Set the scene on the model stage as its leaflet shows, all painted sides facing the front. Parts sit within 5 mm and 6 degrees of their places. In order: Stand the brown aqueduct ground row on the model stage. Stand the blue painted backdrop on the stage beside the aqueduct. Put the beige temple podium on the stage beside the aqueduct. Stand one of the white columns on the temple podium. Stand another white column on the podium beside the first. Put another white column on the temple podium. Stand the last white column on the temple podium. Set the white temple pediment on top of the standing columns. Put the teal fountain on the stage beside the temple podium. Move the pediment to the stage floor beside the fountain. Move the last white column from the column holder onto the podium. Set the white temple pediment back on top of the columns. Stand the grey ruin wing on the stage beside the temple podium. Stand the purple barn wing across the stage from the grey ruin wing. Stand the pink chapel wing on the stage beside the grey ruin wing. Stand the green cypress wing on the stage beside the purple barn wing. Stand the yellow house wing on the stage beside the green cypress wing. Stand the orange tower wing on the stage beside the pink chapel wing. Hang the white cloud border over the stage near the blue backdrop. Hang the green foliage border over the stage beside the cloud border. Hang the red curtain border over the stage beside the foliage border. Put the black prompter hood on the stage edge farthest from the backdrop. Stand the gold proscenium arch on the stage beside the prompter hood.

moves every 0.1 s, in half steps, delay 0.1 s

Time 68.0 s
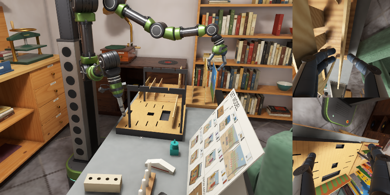C522 R473609500511583555482447583126t500425646i512574647m488574647e422585553 L611587583484598489597514478028t500524646i512478647m488478647e523534626

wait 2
Lt500495500i500505500m500505500
hold
Lt500495500i500505500m500505500
Lt500495500i500505500m500505500
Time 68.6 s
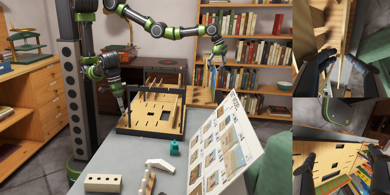C522 R473609500511583555482447583126t500425646i512574647m488574647e422585553 L611587583484598489597514478019t500519646i512482647m488482647e523533626

Lt500495500i500505500m500505500
Lt500495500i500505500m500505500
Lt500495500i500505500m500505500
Lt500495500i500505500m500505500
